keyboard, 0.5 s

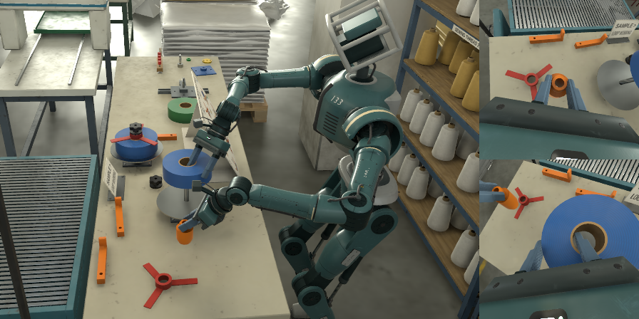R -81 942 1406, -42 79 -45, -72 1 70, 60. L -98 968 1174, -69 71 18, 25 0 97, 29. Base. Camera 1139, 3 54 84, 100 -6 0

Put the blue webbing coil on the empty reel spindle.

R> d8 f7 s7 x10 L> x9
